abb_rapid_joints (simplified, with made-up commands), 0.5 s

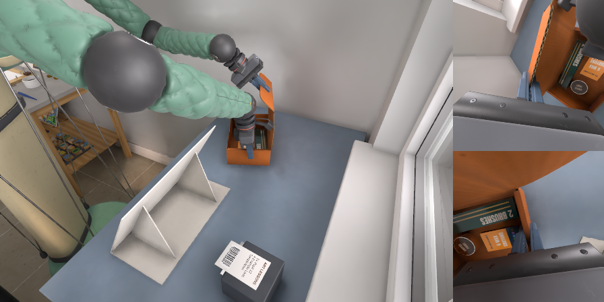R joints 69 24 -112 80 63 -55 78, 790 -74 54, 15 -2 -99, -12 -99 0, 9. L joints 37 26 -56 100 10 -69 -38, 852 39 254, 71 -9 -70, -69 8 -71, 2. Torso joints 925. Base. Camera 695 -821 700, 1 77 -64, 100 -4 -4
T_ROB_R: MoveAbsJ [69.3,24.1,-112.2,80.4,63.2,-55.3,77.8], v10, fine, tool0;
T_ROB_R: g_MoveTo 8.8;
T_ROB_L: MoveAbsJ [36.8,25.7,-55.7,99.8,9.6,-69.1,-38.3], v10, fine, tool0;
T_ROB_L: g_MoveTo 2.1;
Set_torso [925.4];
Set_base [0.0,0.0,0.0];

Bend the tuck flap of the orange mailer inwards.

T_ROB_R: MoveAbsJ [69.4,24.2,-112.3,80.6,62.7,-55.3,78.1], v10, fine, tool0;
T_ROB_R: g_MoveTo 0.2;
T_ROB_L: MoveAbsJ [29.0,25.9,-54.8,100.1,-17.6,-53.8,-26.9], v80, fine, tool0;
T_ROB_L: g_MoveTo 0.1;
